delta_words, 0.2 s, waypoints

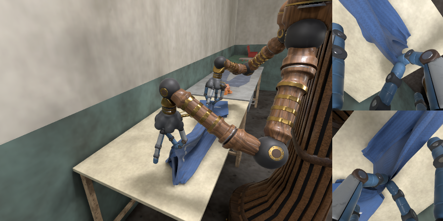R 298 484 1243, -17 98 -4, -87 -14 48, 1, tips 0 -12 174, 116 0 177, 0 8 172, -120 0 176. L -16 477 732, -6 98 17, 88 14 -46, 0, tips 0 40 175, 124 0 174, 1 33 156, -116 0 177. Base. Camera 1492, -2 39 92, 100 6 0

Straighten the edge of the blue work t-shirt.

R right 6 up 6 near 2 tipaway 0 close 1t500516490i500500500m500478484r500500500 L right 6 up 14 near 4 tipaway 0t500493497i505500497m499499501r499500500
